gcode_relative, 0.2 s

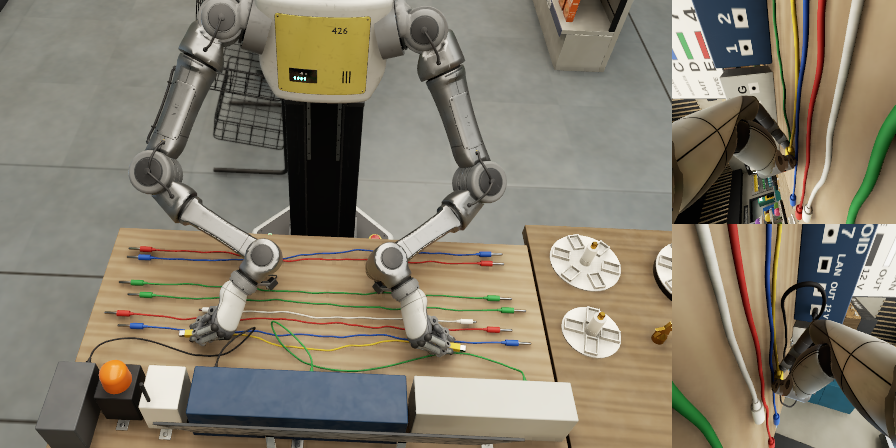R 676 -253 12, 10 -83 -56, 99 12 0, 5, tips 15 31 135, 17 58 136, 7 47 80, -11 43 71. L 683 307 14, 13 82 -56, -99 15 -1, 5, tips 15 -32 134, 17 -59 136, 7 -47 79, -11 -44 70. Base. Camera 1385 49 1246, -65 0 -76, -3 100 3

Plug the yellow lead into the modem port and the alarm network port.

T1 G91 G1 X0.0 Y0.0 Z0.0 A0.0 B0.0 C0.0 S0.0
T1 M100 (thumb) 1.6 14.8 -6.0
T1 M100 (index) 2.7 -14.4 -7.8
T1 M100 (middle) 0.0 0.0 -1.5
T1 M100 (ring) 0.0 0.0 -1.6
T2 G91 G1 X-0.4 Y-0.1 Z-0.3 A0.0 B0.0 C0.0 S0.0
T2 M100 (thumb) 1.6 -10.2 -4.7
T2 M100 (index) 2.1 9.7 -6.1
T2 M100 (middle) 0.0 0.0 -1.4
T2 M100 (ring) 0.0 0.0 -1.0
